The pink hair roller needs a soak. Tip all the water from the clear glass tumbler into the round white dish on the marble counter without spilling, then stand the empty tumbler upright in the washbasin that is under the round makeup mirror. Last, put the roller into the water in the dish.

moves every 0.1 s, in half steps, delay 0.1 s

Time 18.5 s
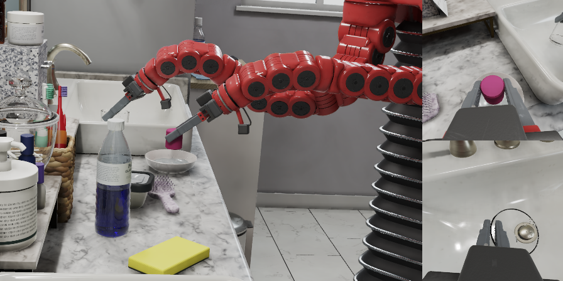C514 R431610726432572516527505596008e524578724 L479602657423563513517500599038e582559654

R504500500
R504504500
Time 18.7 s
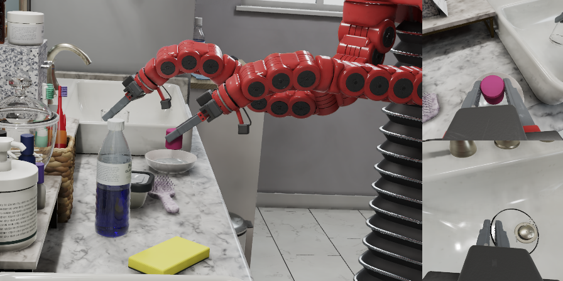C514 R432610726432572516527505596008e524579724 L479602657423563513517500599038e582559654

R503506501
R503506501
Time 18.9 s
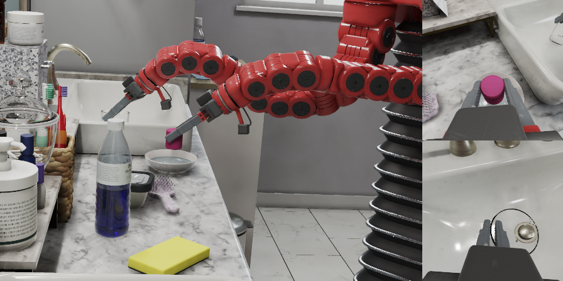C514 R432611726432572516527505596008e524579724 L479602657423563513517500599038e582559654

R503506501503500501500
R504506500
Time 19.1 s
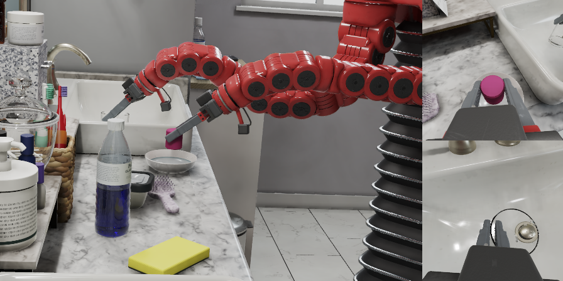C514 R431612726432572516527505596008e524580724 L479602657423563513517500599038e582559654

R504494500500500500500
hold
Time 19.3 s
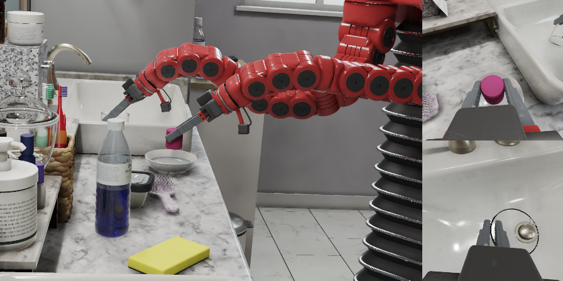C514 R432612726432572517527504596008e524580724 L479602657423563513517500599038e581559654

hold
hold
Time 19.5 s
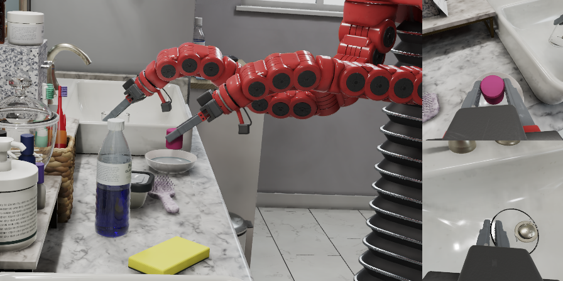C514 R431612726433572516527504596008e524579724 L479602657423563513517500599038e581559654

hold
hold
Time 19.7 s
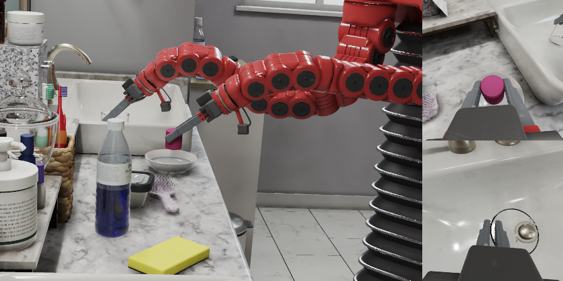C514 R432612726433572516527504596008e524579724 L479602657423563513517500599038e582559654

R503496501500500500528
hold
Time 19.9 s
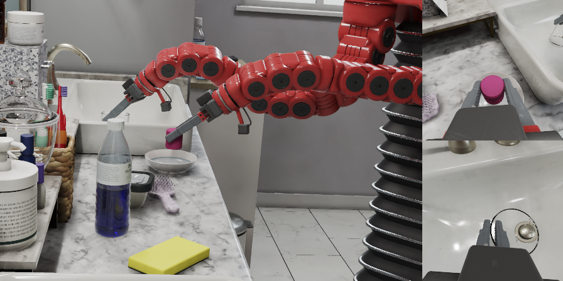C514 R432612726433572516527504596008e524579724 L479602657423563513517500599038e582559654

hold
hold
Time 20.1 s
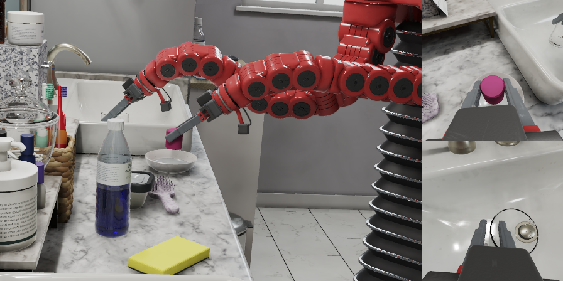C514 R432612726433572516527504596034e524579724 L479602657423563513517500599038e582559654

R506490500 L504500500
R513476499 L504512500
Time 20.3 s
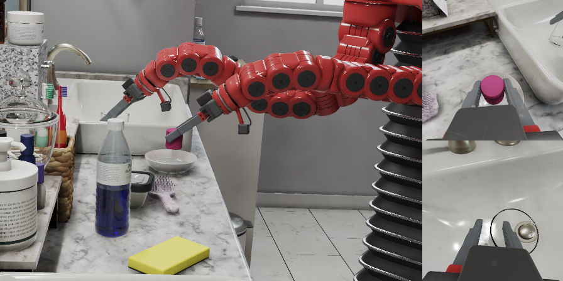C514 R432612726433572516527504596036e524579724 L479602657423563513517500599038e582559654

R522452500501500502500 L504522500
R532426500 L505532502
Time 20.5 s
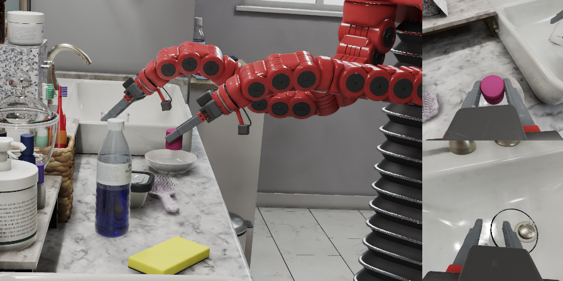C514 R432610726432572516527504596036e525578725 L479603657423563513517500599038e581560654

R536406498 L505536502
R530394499 L504538500
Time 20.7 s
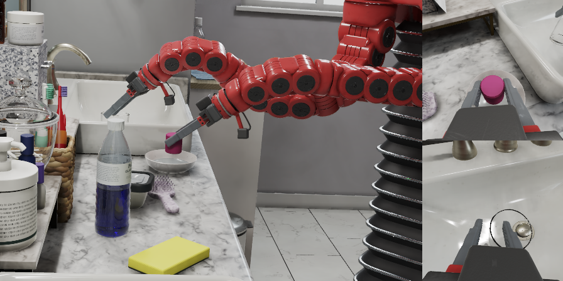C514 R436601726432571516527504596036e525575726 L479607657423563513517500599038e581562654

R518398501 L504538500
R509416501 L504534500
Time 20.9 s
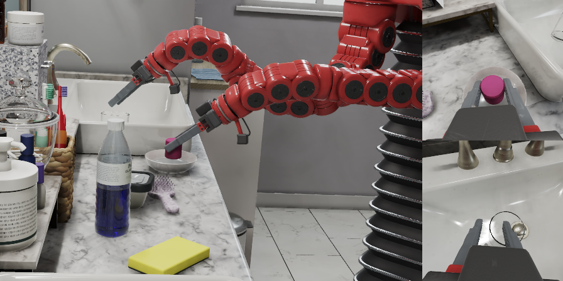C514 R438592726432571516527504596036e525570726 L479611657423563513517500599038e581564654

R506442500 L505526502500500500520
R504468500 L504512500
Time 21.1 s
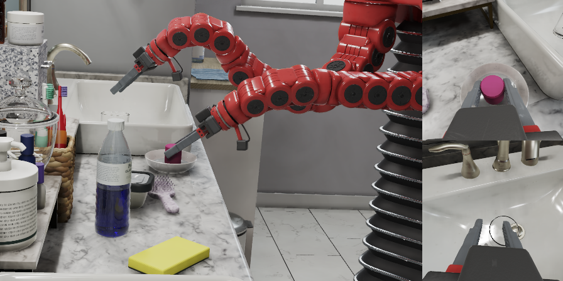C514 R438587726432572516527504596036e524566724 L479614657423563513517500599038e581566655

hold
hold
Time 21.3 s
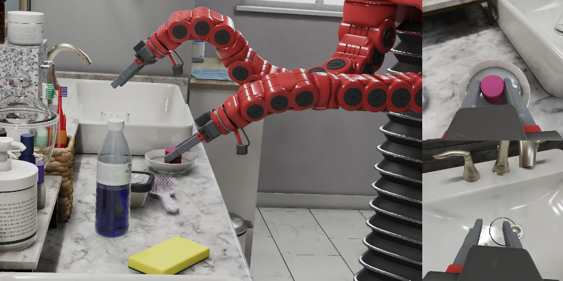C514 R438585726432572516527504596036e524564723 L479614657423563513517500599054e581567655

hold
hold
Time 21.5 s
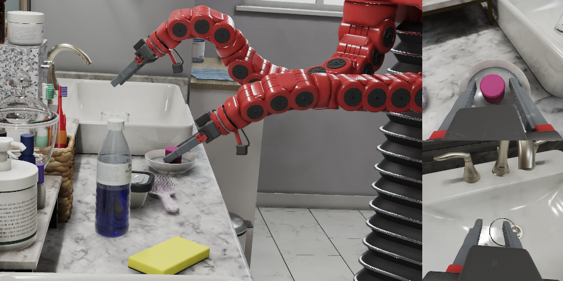C514 R438585726432572516527504596036e524564723 L479614657423563513517500599058e581567655

hold
hold
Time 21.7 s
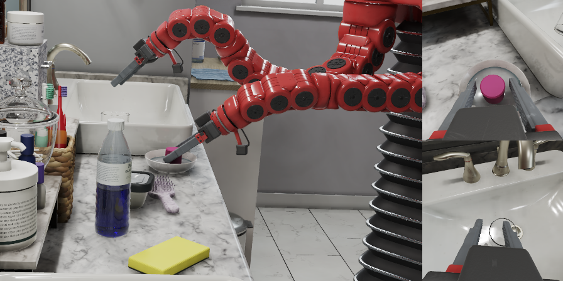C514 R438585726432572516527504596036e524564723 L479614657423563513517500599058e581567655

L513482499
L521464498
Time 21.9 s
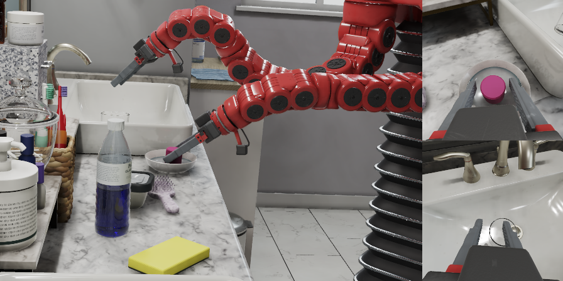C514 R438585726432572516527504596036e524564723 L479614657423563513517500599058e581567654

L535438496
L547420494e538486482
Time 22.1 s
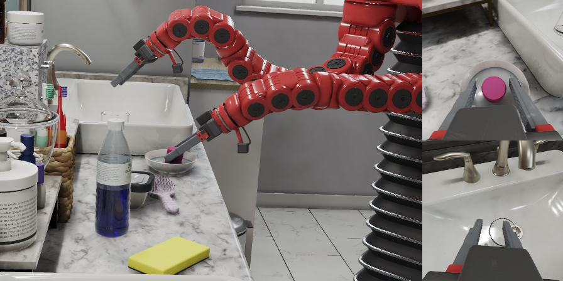C514 R438585726432572516527504596036e524564723 L480611656423563513517501599058e584566653

L558416489
L563420485
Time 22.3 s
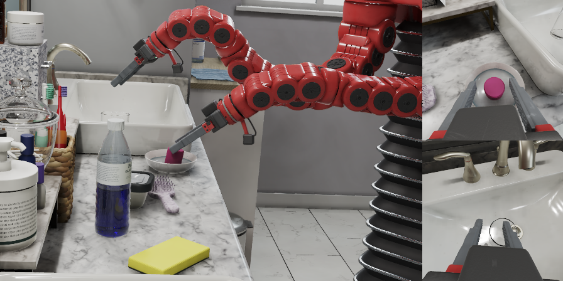C514 R438585726432572516527504596036e524564723 L484604656423563512516501599058e588565652

L556436484
L542456487
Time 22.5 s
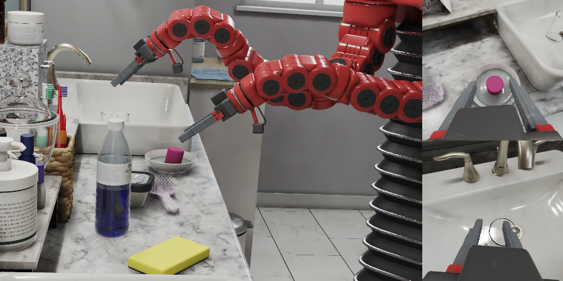C514 R438585726432572516527504596036e524564723 L490597654423563512516501599058e592566652

L525478492
hold
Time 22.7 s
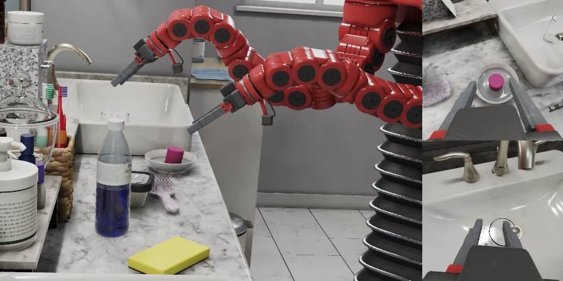C514 R438585726432572516527504596036e524564723 L493593653423563513517500599058e593566652

hold
hold
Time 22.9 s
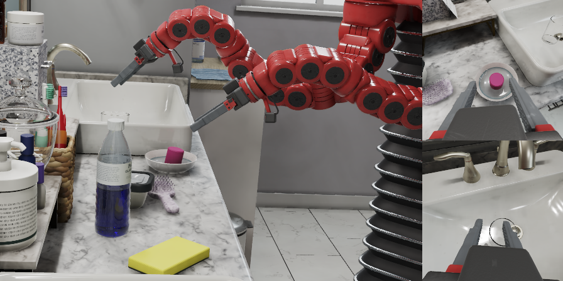C514 R438585726432572516527504596036e524564723 L493593653423563513517500599058e593566652

hold
hold
